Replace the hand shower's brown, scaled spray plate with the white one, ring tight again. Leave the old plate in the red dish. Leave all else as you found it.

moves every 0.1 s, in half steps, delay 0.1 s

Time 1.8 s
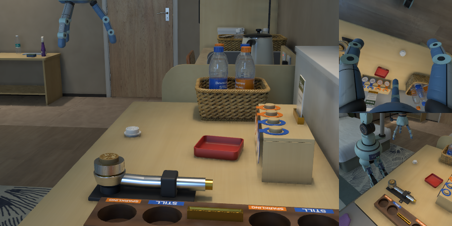C514 R446526530500600501535500594142t500418647i571541647m429541647e361444534

hold
B505500500
B517500500
B533500501
B546500501
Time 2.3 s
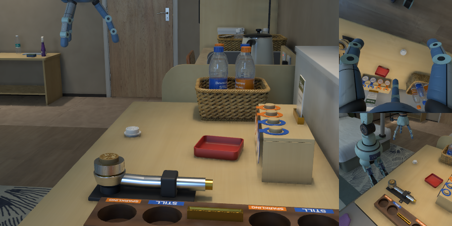C514 R449526528500600500535500594142t500418647i571541647m429541647e364444533

B553500501
B552500501
B544500501
B532500501
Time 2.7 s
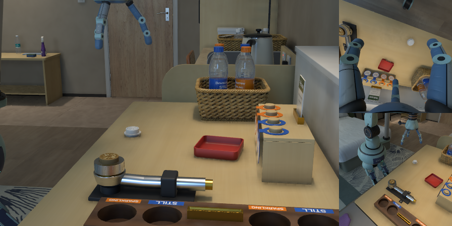C514 R469526521499600501535500594142t500418647i571541647m429541647e384444526

B515500500
hold
hold
hold
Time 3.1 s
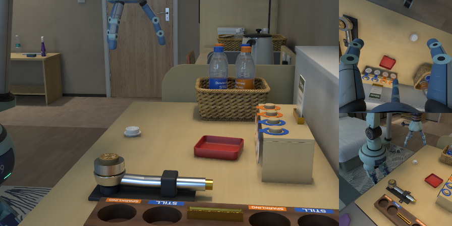C514 R477526519499600501535500594142t500418647i571541647m429541647e393444523

hold
hold
hold
R499504490500516500500t500502500i498499500m502499500
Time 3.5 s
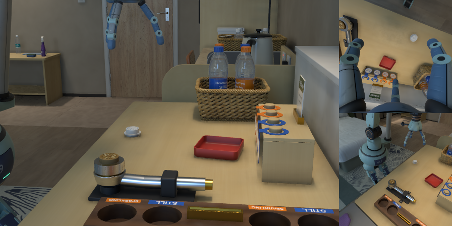C514 R477526519499600501535500594142t500418647i571541647m429541647e392444523

R499512478500534500500t500512500i490494500m510494500
R497518467500562500500i490494500m510494500
R496520457500588500500t500510499i491495499m509495499
R497524448500604500500t500507499i491495499m509495499
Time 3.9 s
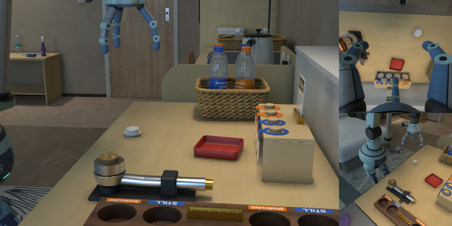C514 R476529513499600501566500575125t500429647i561535647m439535647e393444523

R497530441498608499500t500506500i490495500m510495500
R495534437498610499500t500506500i489494500m511494500
R494534435501612498500t500506500i489494500m511494500
R495532433501612498500t500507500i496497500m504497500
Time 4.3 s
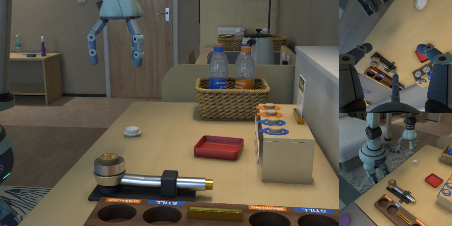C514 R475536500500600501600500502103t500437646i550529647m450529647e395445521

R496532436498610499500t500508500i496497500m504497500
R496534436498610499500t500508500i497498500m503498500
R496532436500612500500t500500501i494497500m506497500
R494532435500612500500t500514499i476487495m524487495
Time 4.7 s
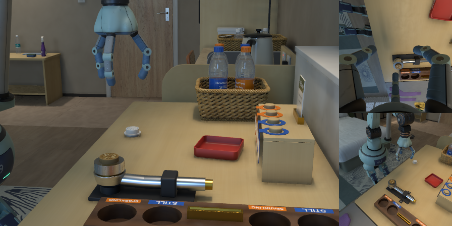C514 R474543485501600501568500426088t500446646i544526647m455526647e399447517

R494532435500610500500t500503500i499500500m501500500
R497534434498612499500t500503500i505503501m495503501
R497534437498610499500t500497500
R495536437500610500500
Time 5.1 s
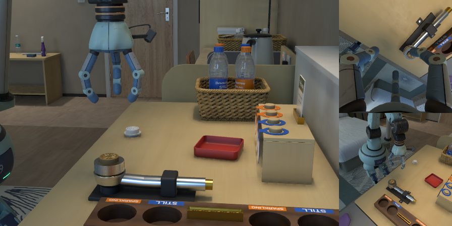C514 R474551471500600500489500401079t500450647i540523647m460523647e405450512

R495538437500612500500i502501500m498501500
R495542440498612499500
R496546446498610499500
R497552456498610499500
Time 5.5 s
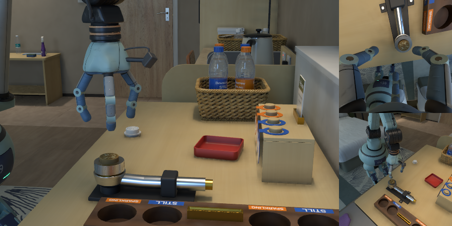C514 R473558459500600500424500435084t500450646i543525647m457525647e410455504

R498556466500610500500
R498550480500606500500
R499544490498598499500
R499534497498572499500
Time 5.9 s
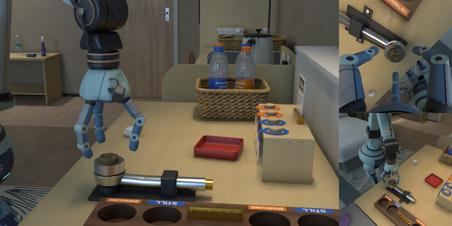C514 R472571451500600500402500521084t500450646i543525647m457525647e415460498

R500524500500546500500
R500512500500522500500
R500504500
hold
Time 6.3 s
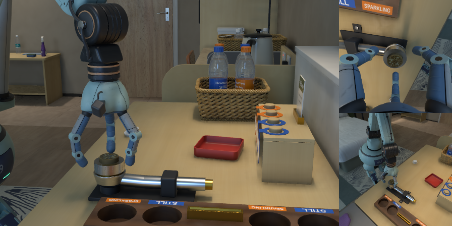C514 R472575451500600500413500549084t500450646i543525647m457525647e417462496

hold
R502500501500500500500
hold
R500500500
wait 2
R499514502t500505500i496497500m504497500
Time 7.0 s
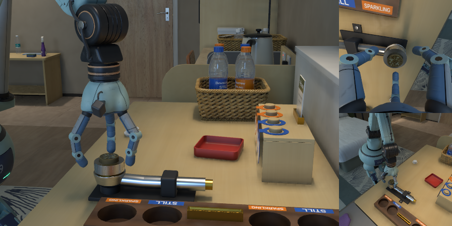C514 R472576451500600500413500549084t500450646i543525647m457525647e417462496

R500526504
R501520503t500505500i496497500m504497500
Rt500505500i496497500m504498500
Rt500505500i495497500m505498500
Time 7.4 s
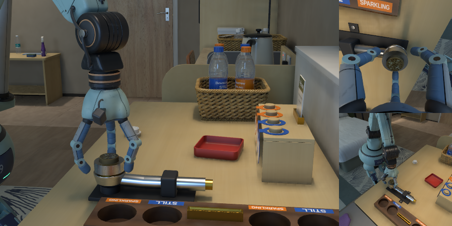C514 R472579451500600500413500549075t500455647i540523647m460523647e419463495

Rt500505500m505498500
Rt500505500i495498500m505497500
Rt500505500i495497500m505497500
Rt500505500i495497500m505497500
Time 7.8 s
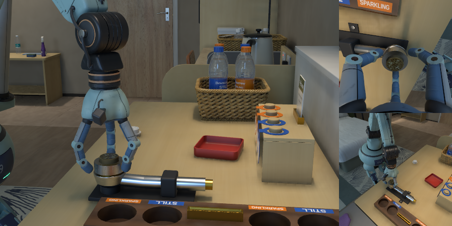C514 R472579451500600500413500549063t500461647i534520647m466520647e419463495

Rt500505500i495497499m505497499
Rt500501500i495497500m501499500
Rt500499500i495497500
Rt500508498i491495497m510494497
Rt500525491i473484486m530483486
R500500500500494500500t500539481i459476470m544474470
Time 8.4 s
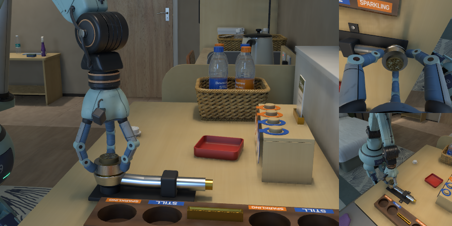C514 R472579451500600500413500549056t500463647i529517647m468519647e419463495

R500500500500488500500t500541478i455474465m547472464
R500500500500478500500
R500498500500468500500
R500498500500454500500i456475466
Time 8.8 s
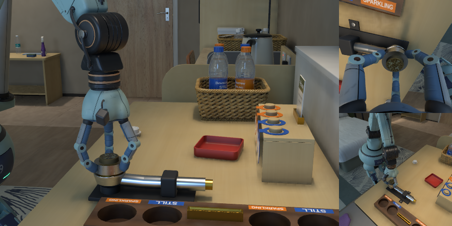C514 R472579451500600500409500540051t500466646i527516646m470518646e419463495

R499498502500436500500
R499498502500414500500
R499498502499398502500
R497498501499392502500
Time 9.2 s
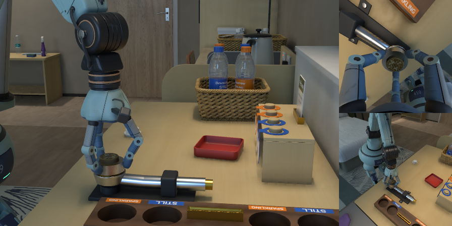C514 R472579451500600500400500493051t500466646i528516646m471518646e419463495

R497498501500390500500
R497498501500390500500
R497498501499388502500
R496498500499388502500
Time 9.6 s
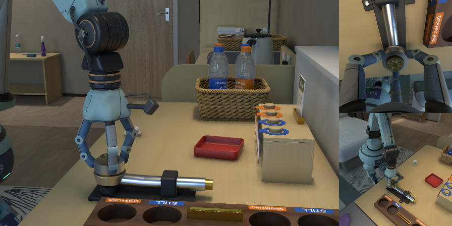C514 R473579451500600500437500422050t500466646i528515646m471518646e419463495

R496498500499390502500m544470465
R496498500499388502500
R496498500499390502500
R495498497499390502500
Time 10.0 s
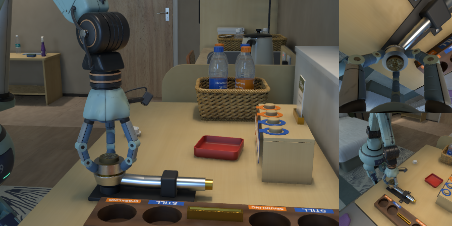C514 R473579452500600500507500400050t500466646i528515646m471518646e419463496

R495498497499390502500
R495498497499390502500
R495498497500388500500i454476465
R496498495500390500500
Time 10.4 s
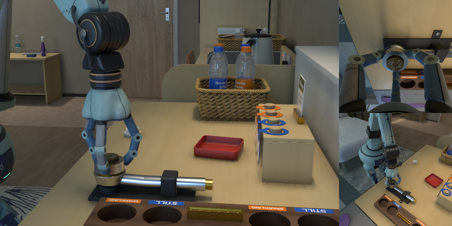C514 R473579452500600500585500447050t500466646i528515646m471519646e419463496

R496498495497390501500
R499498494497390501500
R499498494499390502500
R499496494500388500500
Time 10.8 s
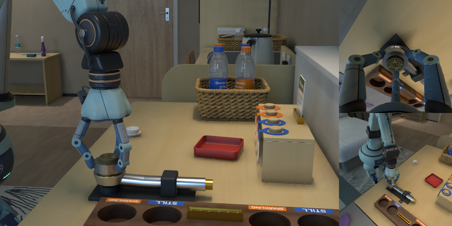C514 R472579452500600500596500527050t500467646i528516646m471519646e419463496

R499496494498390499500
R500494496498390499500
R500494496497388501500m544469465
R500494496497390501500
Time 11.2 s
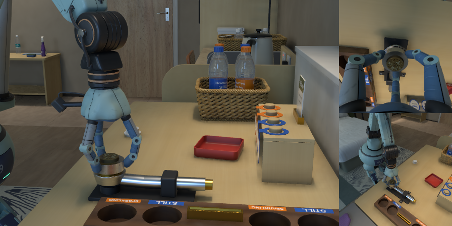C514 R472579452500600501543499590050t500467646i527516646m470518646e418463496

R502492497500390500500
R502492497500390500500
R501492498498396499500
R501492498498436499500
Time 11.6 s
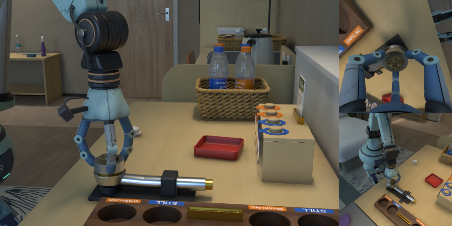C514 R472579452500600501472499596050t500467646i527516646m470518646e419463495

R501492498500478500500
hold
R502494501498500499500
hold
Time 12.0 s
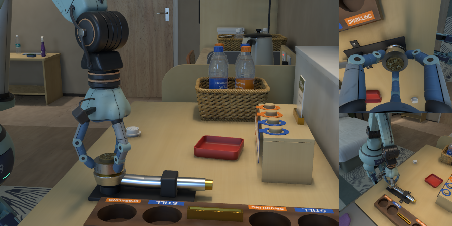C514 R472579451500600501437499578050t500467646i527517646m470518646e419463495

hold
R500496500t500531486i464479477m537476477
R500498500500502500500t500511497i486492495m514490495
R502498501500506500500t500499500i501500500m499500500
R502498501500514500500t500497500i502502500m498501500
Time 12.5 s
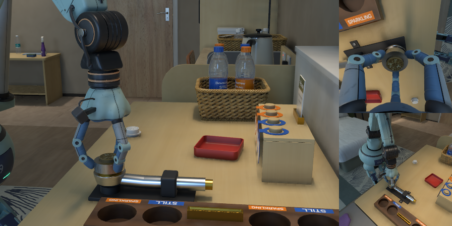C514 R472579451500600500438500578052t500466646i528517646m469519647e418463495

R500500500500550500500t500495500i503502500m496502500
R500500500500590500500t500494500i506504500m495501500
R500500500498606499500t500496500i507504500m496501500
R500500500498610499500i505502500m498500500
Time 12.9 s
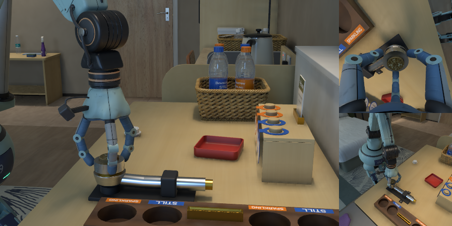C514 R472579451500600500481500598063t500460646i533520646m465520647e418463496

R499502502501610498500i502500500
R500502500501610498500t500500501m501500500
R500500500500608500500
R500500500500610500500
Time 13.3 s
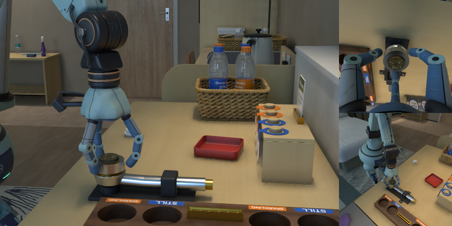C514 R472579451500600500551500586067t500459646i536521646m464521647e418463496

R500500500501610498500
R500500500501610498500
R500500500501610498500
R500500500500610500500
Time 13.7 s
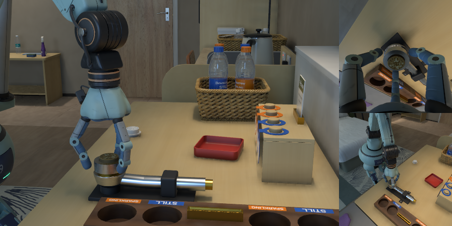C514 R472579451500600500600500509066t500459647i536520646m465521647e418463496

R500500500500610500500
R500500500501610498500
R500500500501610498500
R500500500501610498500
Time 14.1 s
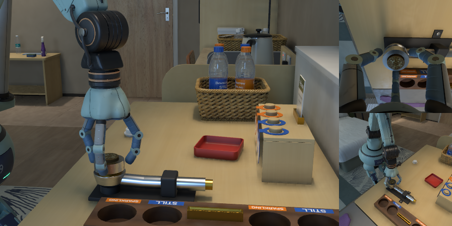C514 R472579451500600500573500432066t500459647i536520646m465521647e418463496

R500500500500610500500
R498500499500610500500
R500500500501608498500
R500500500501608498500
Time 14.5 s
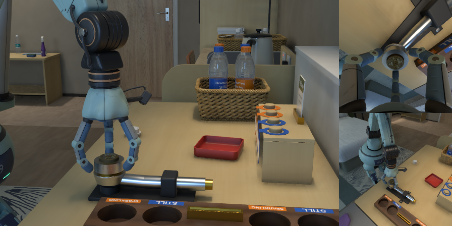C514 R472579451500600500498500400066t500459647i536520646m465521647e419463496

R500500500500610500500
R500500500500610500500
R500500500500610500500
R500500500500610500500
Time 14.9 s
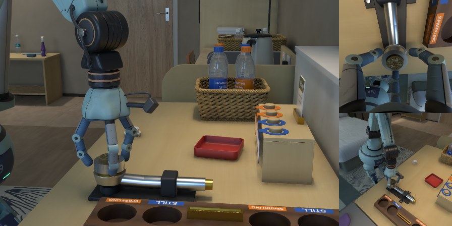C514 R472579451500600500424500434066t500459647i536520646m465521647e419463495

R500500500498610499500
R500500500498610499500
R500500500501608498500
R500500500501602498500
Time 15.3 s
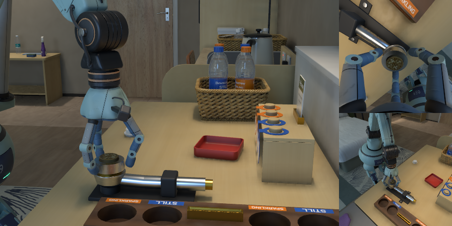C514 R472579451500600500400500502066t500459647i536520646m465521647e418463496

R500500500500562500500
R500500500500522500500
R500500500
hold
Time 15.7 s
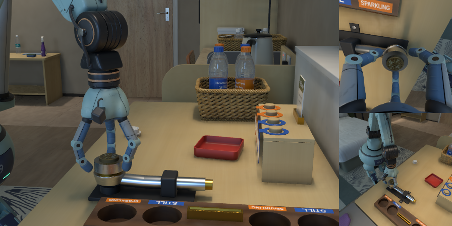C514 R472579451500600500413500549066t500459647i536520646m465521647e418463496

Rt500506500i496498500m504497500
hold
R500500500500498500500t500506500i496498500m504497500
R500500500500496500500t500501500i496498500m504498500
R500500500500496500500i496498500m501500500
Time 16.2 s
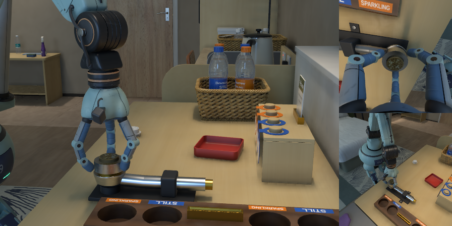C514 R472579451500600500413500549058t500464647i533519646m467519647e418463496

R500500500499490502500i496498500
R500500500499478502500i496498500
R500500500500440500500t500509497i492495497m510494497
R500500500500402500500t500525491i473484487m530483487
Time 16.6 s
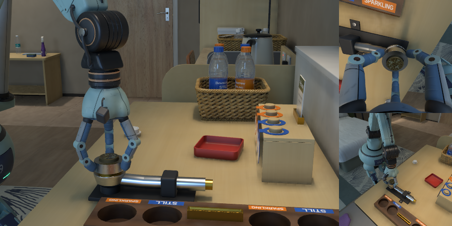C514 R472579451500600500410500543057t500463647i530518647m467519647e419463496

R500500500500386500500t500538481i459475471m544475471
R499498502500382500500t500541477i456473465m547474465
R498498499499382502500i456473466m546474466
R498498499499382502500t500540478
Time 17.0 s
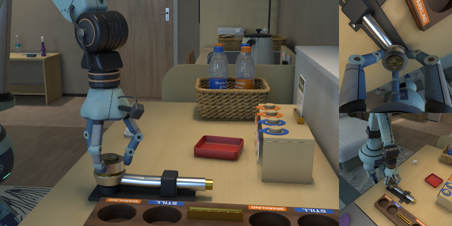C514 R472579451501600500408500462051t500466646i528517646m471517646e418463496

R498498499499382502500
R498498499499382502500
R497498498501384503500
R497498498502384501500
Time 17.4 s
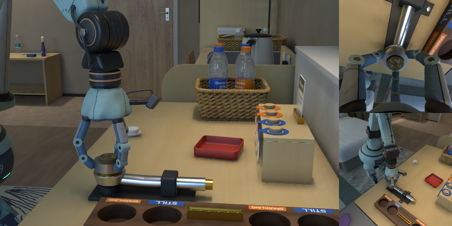C514 R472579452500600500462500408051t500466646i528517646m471517646e419463496

R497498498500382500500
R497498498499382502500
R497498498499382502500
R497498498499384502500t500539479m543472467
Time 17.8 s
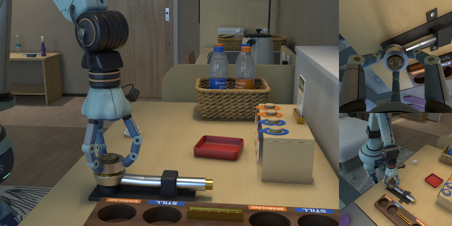C514 R472579452500600500557500418051t500467646i528517646m472518646e419463496

R497496498499384502500
R498496496499382502500
R498498496499382502500i456472465
R498498496498384499500
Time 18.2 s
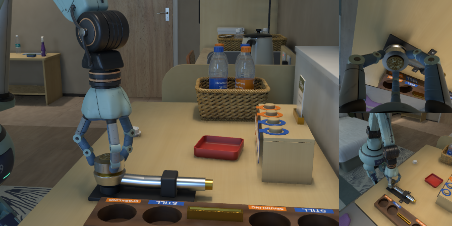C514 R472579452500600501600500494051t500467646i528517646m471518646e418463496

R498496496498382499500
R498496496499382502500
R499494497499382502500
R499494497497382501500
